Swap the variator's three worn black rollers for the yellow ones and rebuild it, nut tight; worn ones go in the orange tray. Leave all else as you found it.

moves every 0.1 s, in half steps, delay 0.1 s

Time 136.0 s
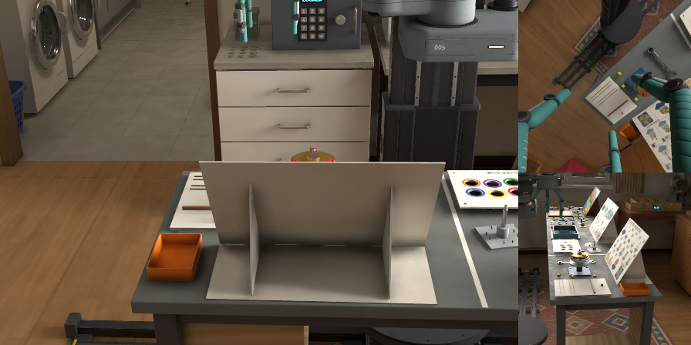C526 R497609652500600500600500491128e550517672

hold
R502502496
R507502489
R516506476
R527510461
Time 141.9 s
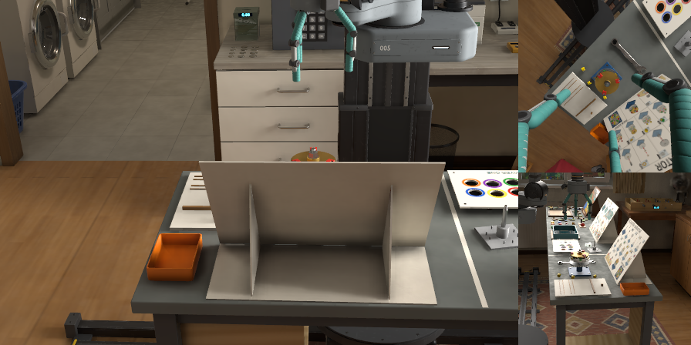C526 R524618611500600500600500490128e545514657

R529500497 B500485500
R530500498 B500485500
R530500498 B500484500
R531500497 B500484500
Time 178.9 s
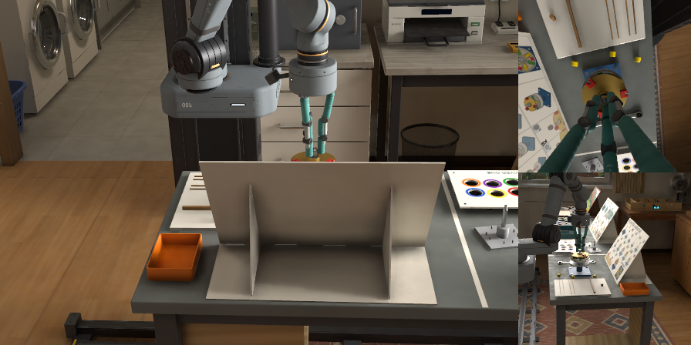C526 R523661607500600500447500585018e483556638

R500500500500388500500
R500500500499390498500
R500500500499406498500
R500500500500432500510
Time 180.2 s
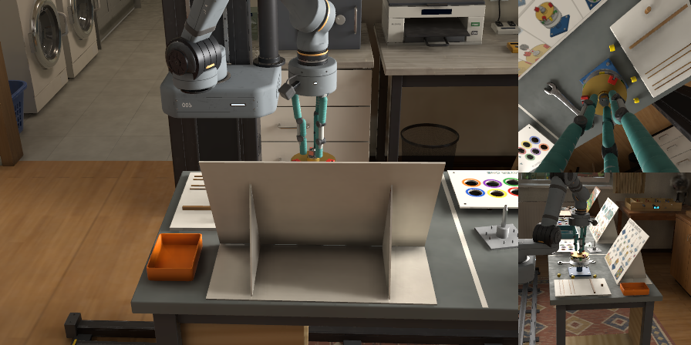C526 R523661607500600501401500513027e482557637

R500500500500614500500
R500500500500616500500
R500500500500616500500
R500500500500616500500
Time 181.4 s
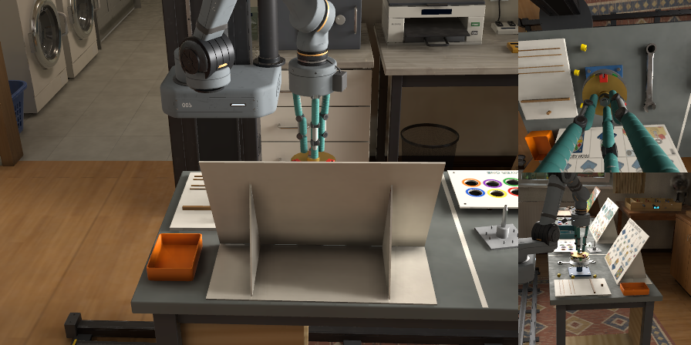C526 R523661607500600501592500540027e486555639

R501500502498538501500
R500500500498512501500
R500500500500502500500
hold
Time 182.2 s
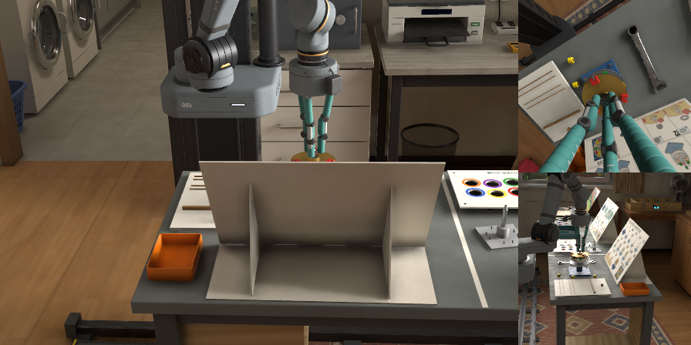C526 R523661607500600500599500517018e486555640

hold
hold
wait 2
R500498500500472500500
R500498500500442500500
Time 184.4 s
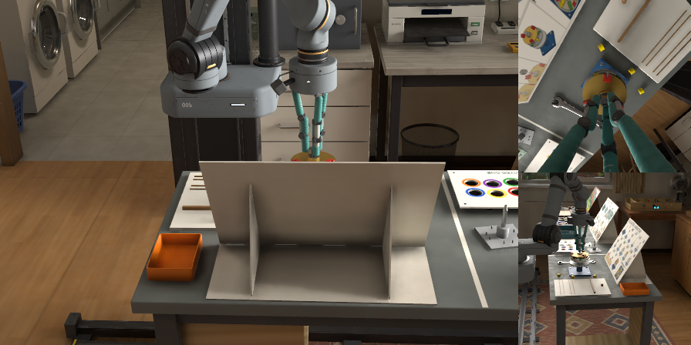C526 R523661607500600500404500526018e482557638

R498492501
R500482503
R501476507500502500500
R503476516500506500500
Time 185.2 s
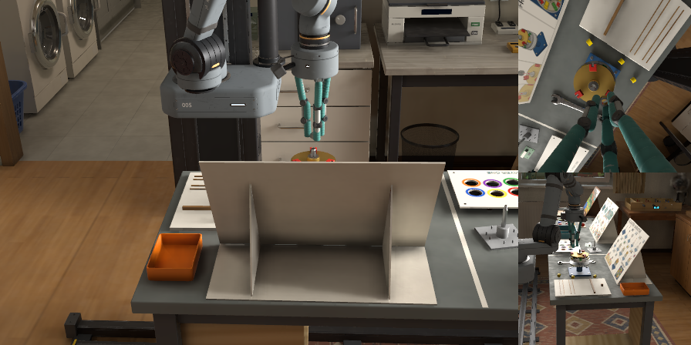C526 R526655619500600500410500544018e480553645

R517520572500546500500
R513538559503546500500
R508562538503550500500
R505582522502554499500
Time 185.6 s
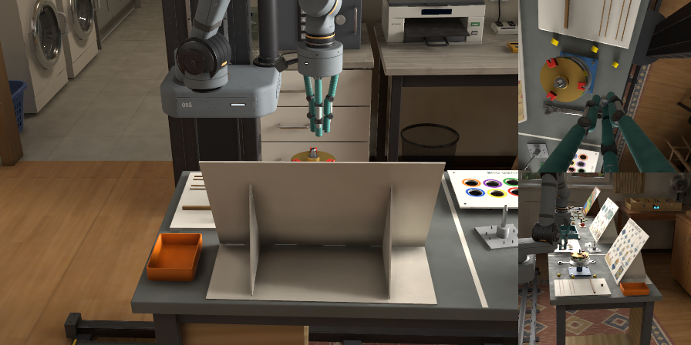C526 R529663632499600500431500573018e485553649

R503590513502554499500
R502592509500552497500
R501582504499542498500
R501568502499530498500
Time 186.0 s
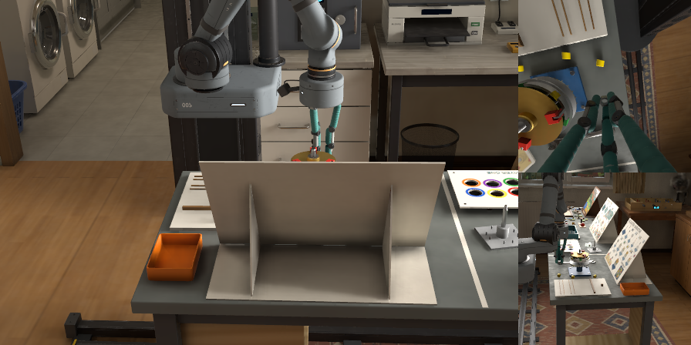C526 R529681635499600500460500592018e496558646

R500552500502520499500
R500538500502512499500
R499524498
R500514500
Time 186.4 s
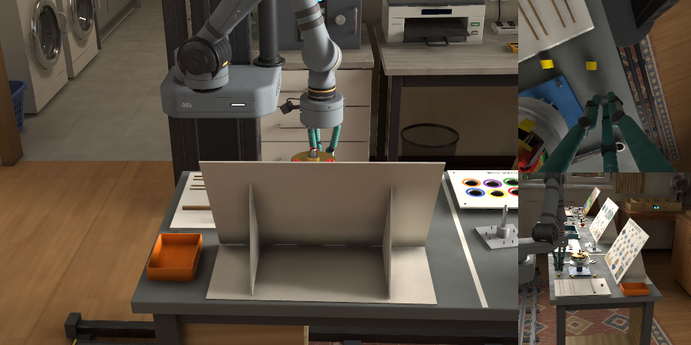C526 R530692635500600501473499596018e505565643

hold
hold
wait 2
R500500500500500500512
hold
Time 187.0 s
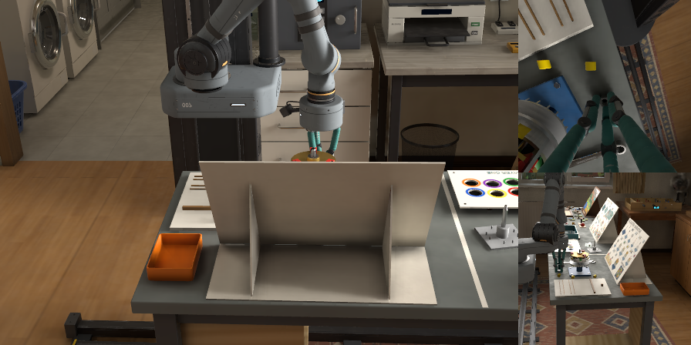C526 R530693635500600500472499596018e505565643

hold
hold
hold
hold
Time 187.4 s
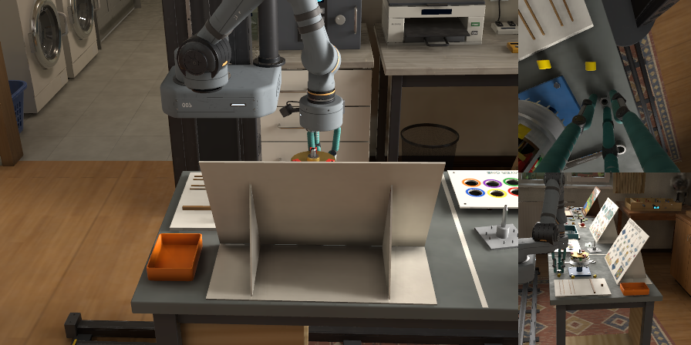C526 R530693635500600500472499596030e505565643

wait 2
R500492500
R500482500500500500507
R499466498
R499450498500498500500
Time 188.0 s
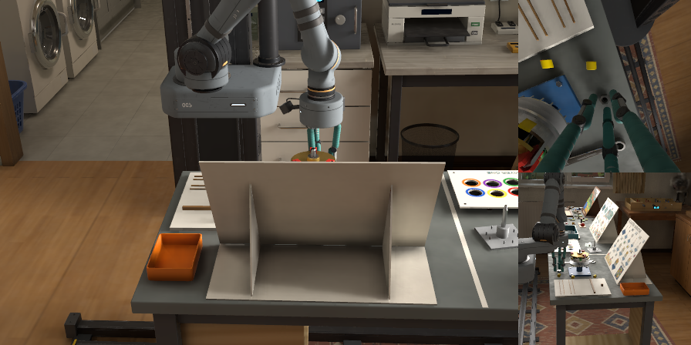C526 R530690635500600500472499596033e504564643

R499434498500494500500
R499420496500490500500
R498410491498488501500
R497410490500488503500
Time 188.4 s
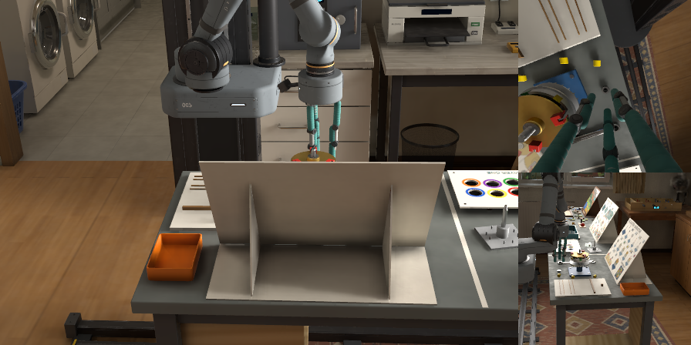C526 R529672634501600500466500594037e490555648

R497418484501488502500
R494432474501488502500
R490454454500488503500
R486474436498490501500
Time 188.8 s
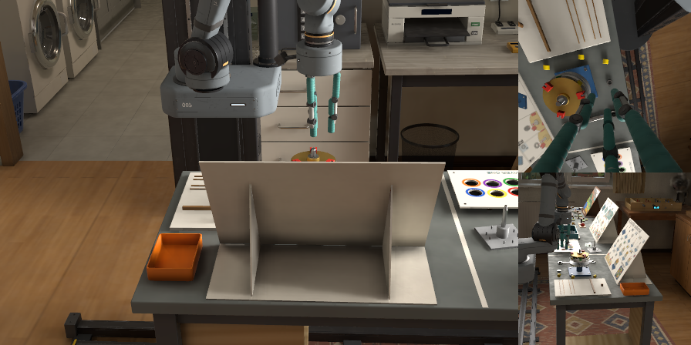C526 R528656628500600500457500590037e482552649

R484490425500490500500
R481498422500490500500
R483500430500492500500
R488502445498494501500
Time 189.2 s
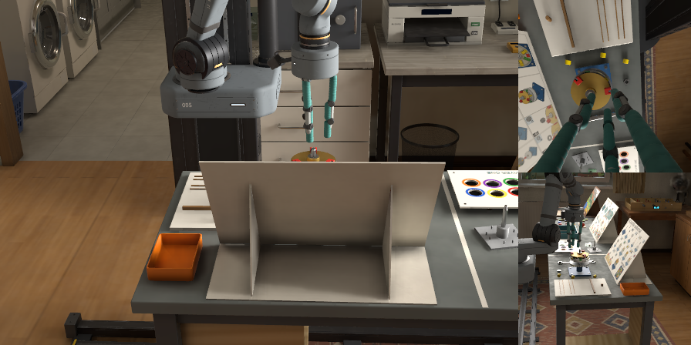C526 R524655612500600501451499587037e481554642

R493506467
R497510484
hold
hold
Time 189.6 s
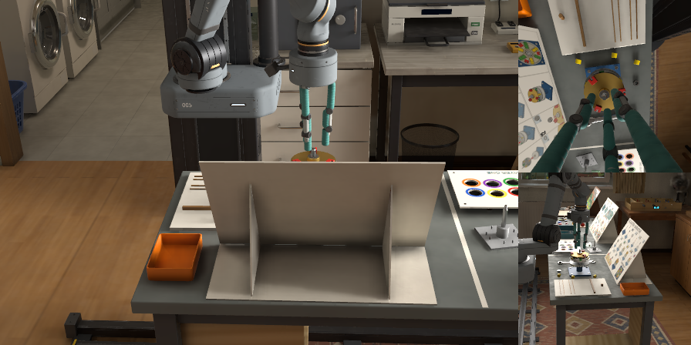C526 R523656607500600500450500587037e482555639

hold
hold
hold
R500506500
R500512500
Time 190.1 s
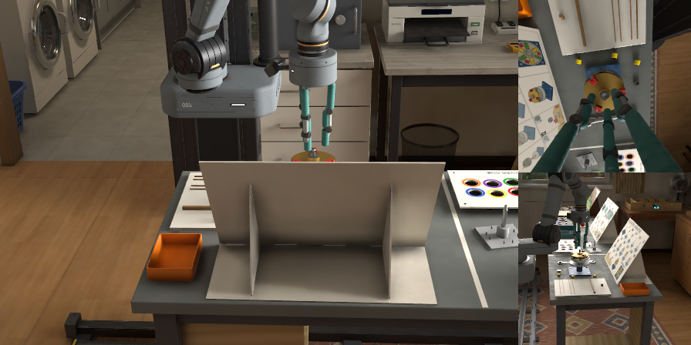C526 R523657607500600500450500587037e482555639

R500520500
R500524500
R500526500
R500526500
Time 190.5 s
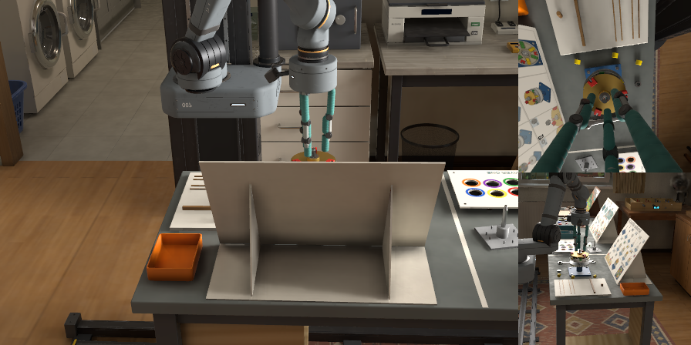C526 R523661607500600500450500587037e484556638

R500520500
R500514500
hold
hold
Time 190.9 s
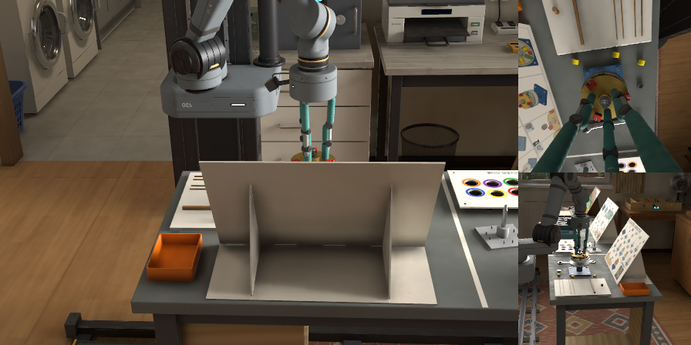C526 R523665607500600500450500587037e485557637

R500500500500500500490
R500500500500500500484
hold
hold
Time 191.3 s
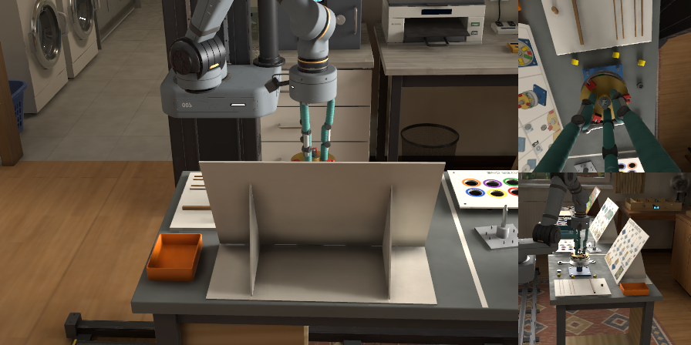C526 R523665607500600500450500587029e485557637

hold
hold
R500500500500500500492
hold
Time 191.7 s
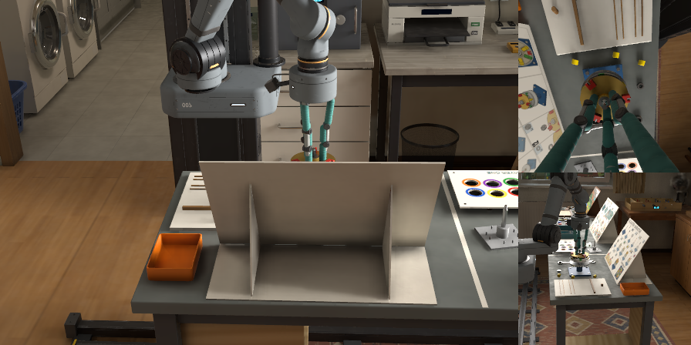C526 R523665607500600500450500587027e485557637

hold
hold
R500496500
R500490500
R500482500
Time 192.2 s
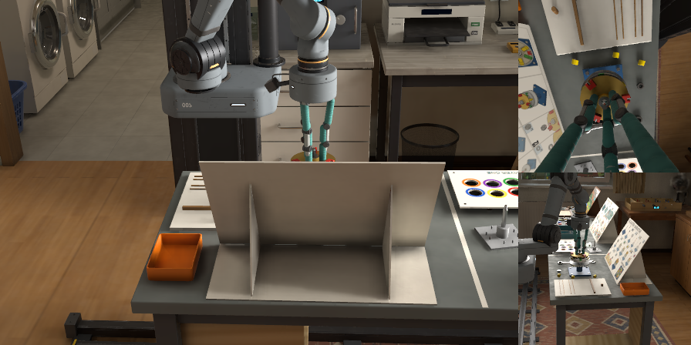C526 R523665607500600500450500587026e484557637

R501474502
R501468502
R501464502
R508466501
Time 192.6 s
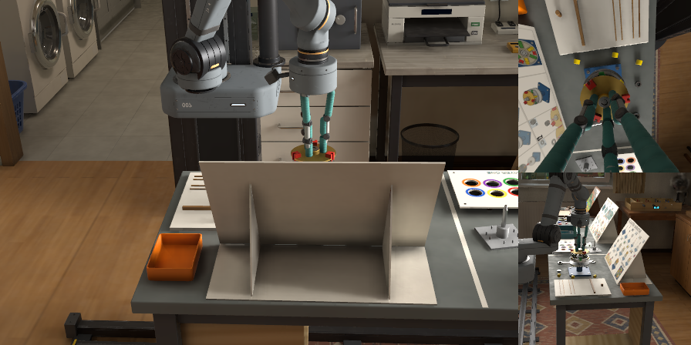C526 R523659607500600500450500587026e482555639

R516470500
R528482502
R541492505
R554498505
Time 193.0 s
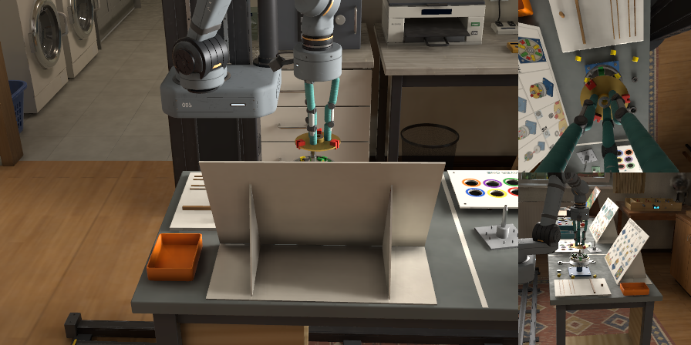C526 R528653608500600500450500587026e485556640

R562502505
R563504507
R566504507
R565504508
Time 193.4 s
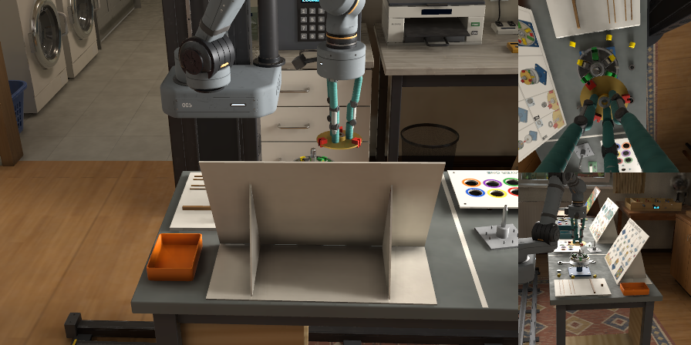C526 R540654609499600500450499587026e494558639

R566506507
R565512505
R563516507
R563520507
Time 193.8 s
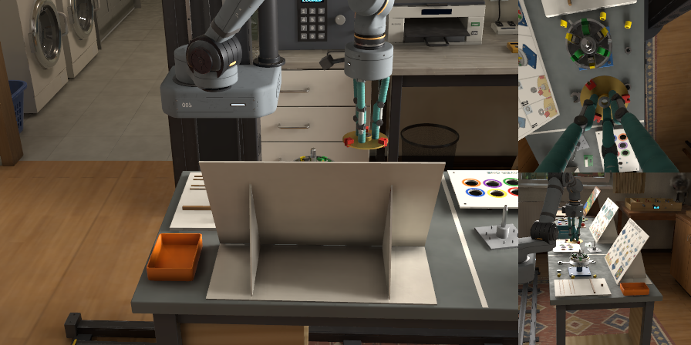C526 R554655610499600500450499587026e506563638

R563520507
R563520507
R560520507
R558522506
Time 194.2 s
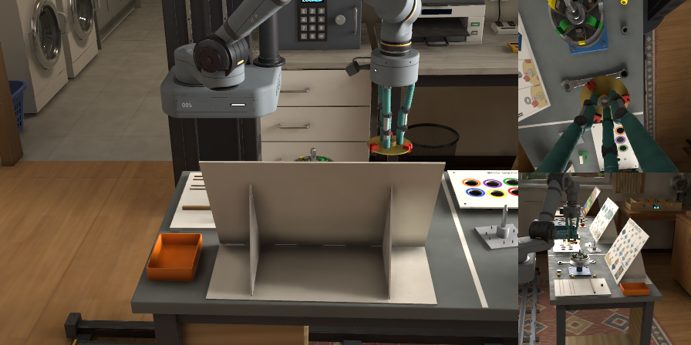C526 R569661612499600500450499587026e521572637

R551524504
R538530505
R525538502
R513550500500500497500
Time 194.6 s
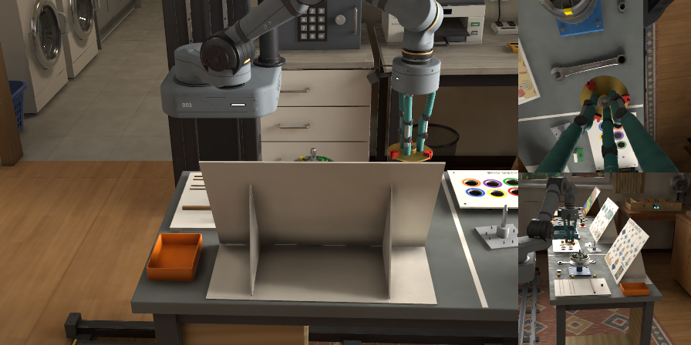C526 R579667613499600500450499587026e529579637

R504558499
R500562500
R500558500
R499552498
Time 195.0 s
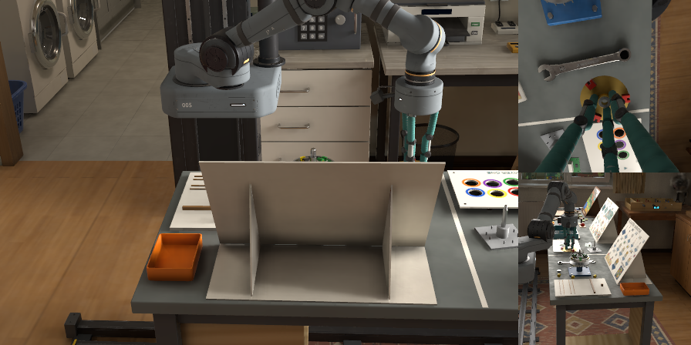C526 R580680613500600500450500587026e531584635

R500542500
R498532501
R498524501
R500520500
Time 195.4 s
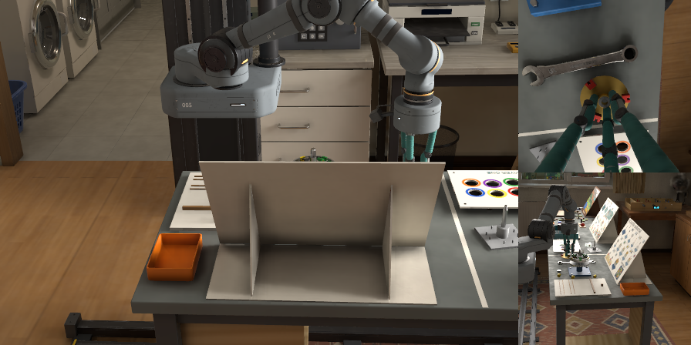C526 R580689613500600500450500587026e532588635

R502516499
R500510500
R498508501
hold
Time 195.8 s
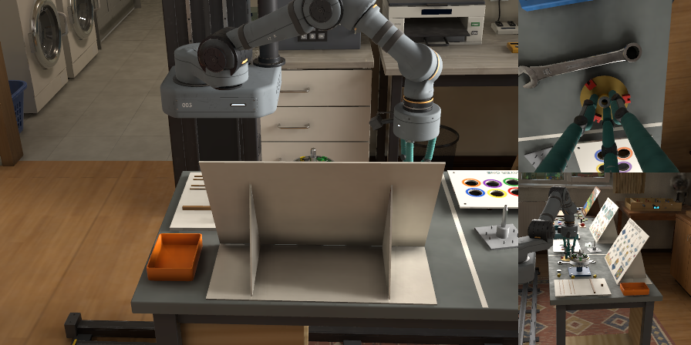C526 R580692613500600500450500587026e533589634

R500502500
hold
hold
R502500499500500500510
hold
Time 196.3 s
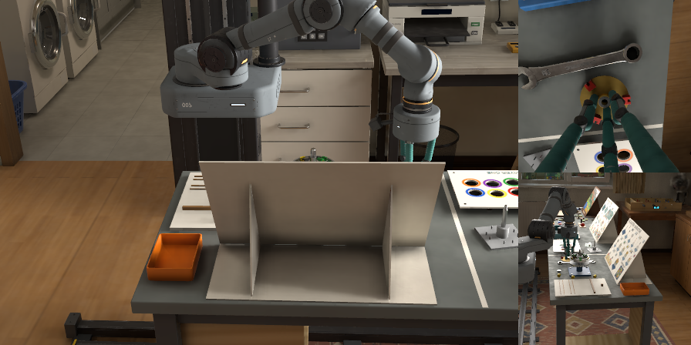C526 R580692613500600500450500587028e533590634

hold
hold
hold
hold
R498492501
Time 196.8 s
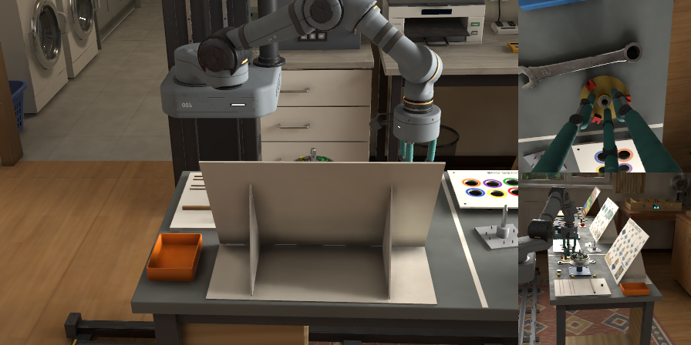C526 R580692613500600500450500587037e533590634

R497478500500500500487
R493458498498500501500
R483442496497502503500
R462432493495502504500
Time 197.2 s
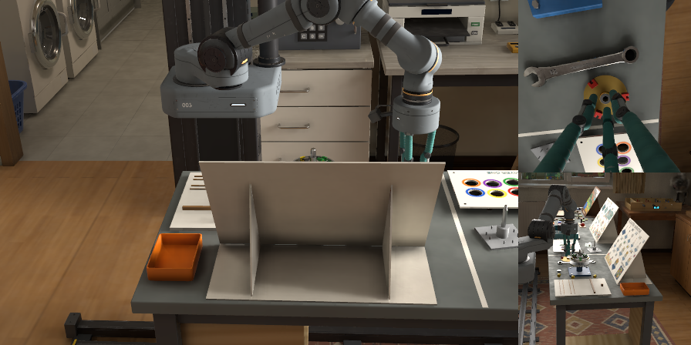C526 R579684613499600499451501587023e530584635

R440428488492502506500
R425428485489504509500
R419430485488504510500
R418430483488504510500
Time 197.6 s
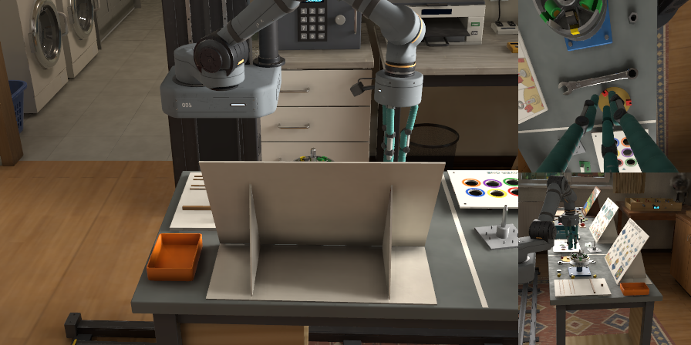C526 R564668609495599491452505588023e518571639

R415432483486504512500
R408444481485506513500
R402460480486506512500
R394480477486504512500
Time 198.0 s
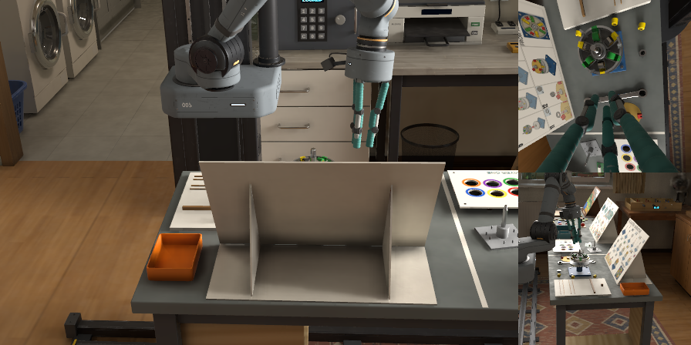C526 R547656606488598482455511588024e507562642

R394496477488504510500
R404506479489504509500
R418514483492502506500
R444532490495502504500
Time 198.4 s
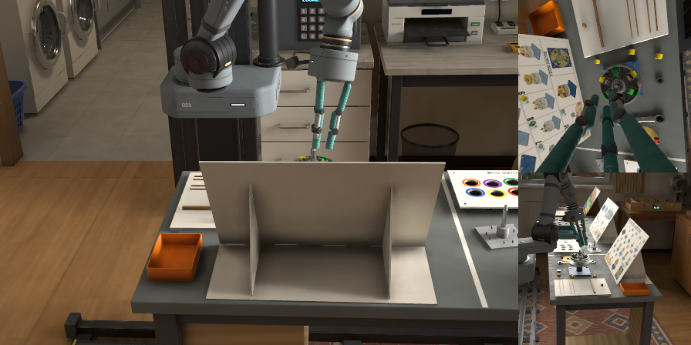C526 R523656601482595473456517588024e491556644

R468546493498502504500
R487542498
R497528500
R498512501
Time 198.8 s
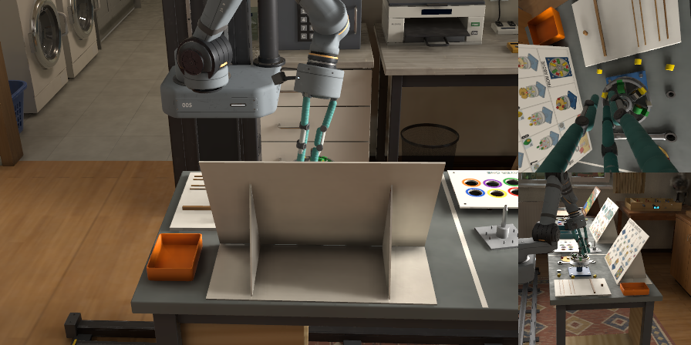C526 R519665600480594472456517588024e492558642

hold
hold
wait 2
R500502500
R503502500
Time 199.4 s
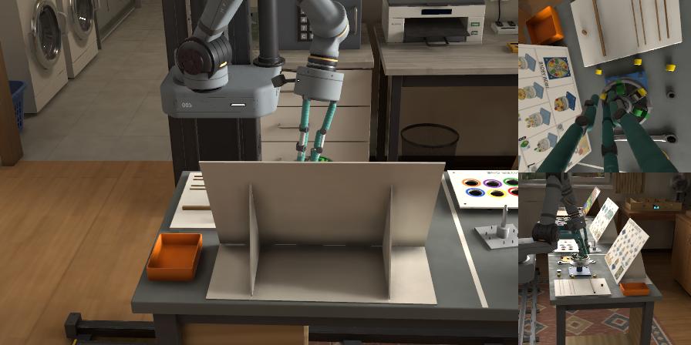C526 R518665600480594472456517588024e492558642

R501504502
R500508500
R499512498
R499512498
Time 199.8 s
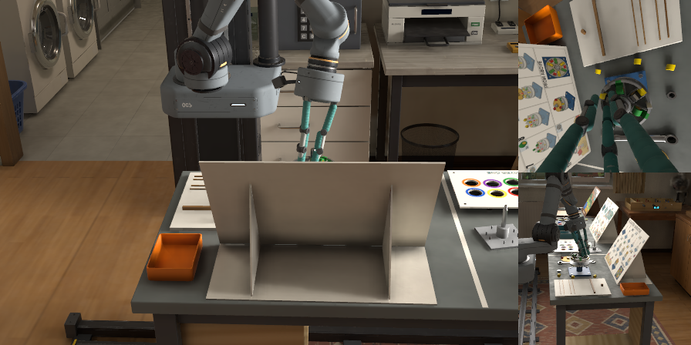C526 R519666600480594472456517588024e493558641

R499510498
R500506500
R500502500
hold
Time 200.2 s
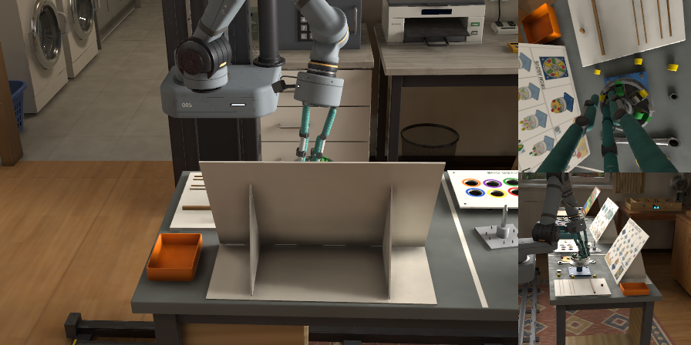C526 R518668600480594472456517588023e494559641

R500500500499500498490
hold
hold
hold
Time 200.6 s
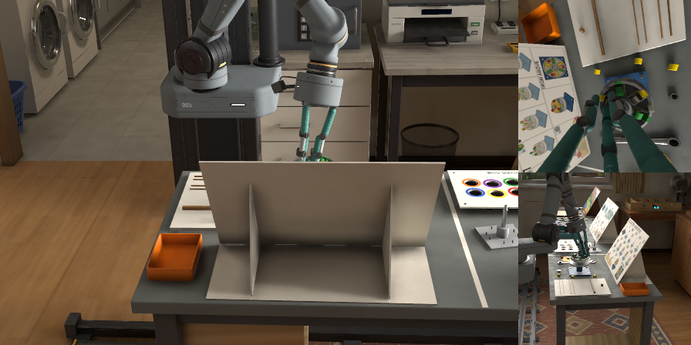C526 R518668600481594472456517588018e494559641

hold
R500500500500500500495
hold
hold
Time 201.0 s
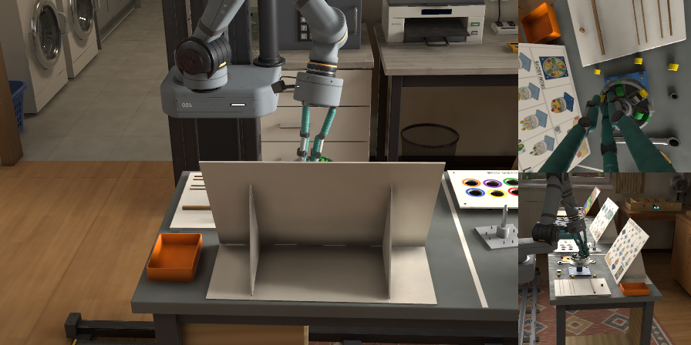C526 R518668600481594472456517588017e494559641

R500492500
R500480500
R500462500501498502500
R497446500
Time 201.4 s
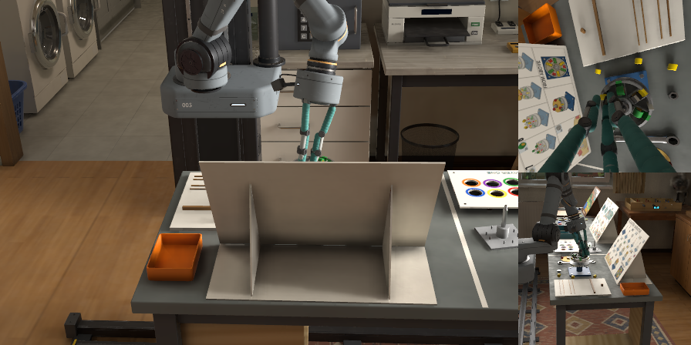C526 R518665600481594472456517588017e491557642

R485442494503496500500
R468446487506494500500
R444466477508490501500
R425488467510488499500
